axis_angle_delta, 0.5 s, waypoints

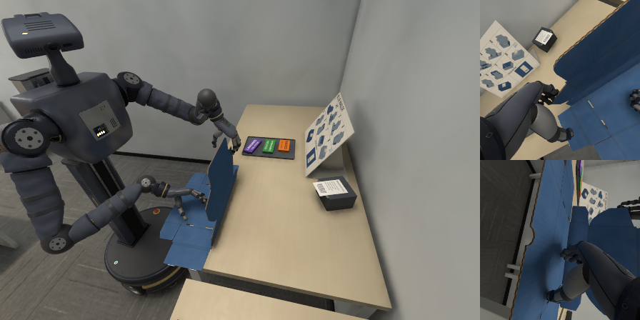R 474 -48 14, 66 -35 -67, 50 86 4, 79, tips 12 1 125, 18 95 125, 4 95 125, -13 96 122, -27 94 107. L 534 173 194, -26 -3 -96, -96 -11 26, 69, tips 15 -5 124, 22 -89 126, 4 -88 125, -12 -88 122, -27 -89 109. Base. Camera 879 -510 721, -29 73 -62, 94 33 -6

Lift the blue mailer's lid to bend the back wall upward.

right position: 0.0 -0.2 -0.4; rotation: -0.94 -0.32 0.12 0.8; gripper: 8.1; thumb: 0.3 -0.1 0.0; index: 0.4 -0.1 0.1; middle: 0.0 0.0 0.0; ring: 0.0 0.0 0.0; little: -0.1 0.3 -0.2
left position: -9.0 -1.0 -2.9; rotation: 0.10 -0.99 -0.04 6.8; gripper: 6.7; thumb: 0.0 0.0 0.0; index: -0.1 0.4 0.0; middle: 0.0 0.0 0.0; ring: 0.0 0.0 0.0; little: 0.0 -0.1 0.0
base: 0.0 0.0 0.0
